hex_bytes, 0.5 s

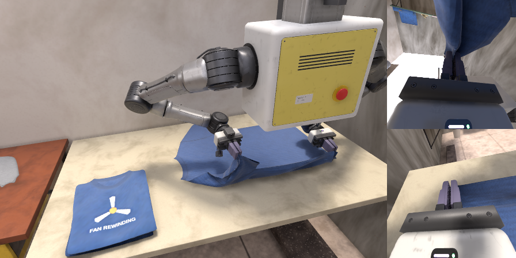R 549 609 859, 21 20 -96, -98 0 -22, 4. L 128 521 736, 32 25 -91, 94 0 34, 4. Base. Camera 688, -3 49 87, 100 6 0

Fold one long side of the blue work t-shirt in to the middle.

79C805792800855800FE89B78156D48EF79E83FFF5800800800
